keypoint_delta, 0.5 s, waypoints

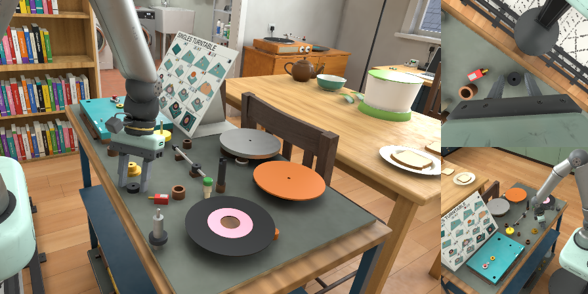R -165 421 628, -8 97 -24, -95 0 31, 44. Base. Camera 1249, 4 44 90, 100 -8 0

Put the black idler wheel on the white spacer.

R500500500458500514542500486 B500500500
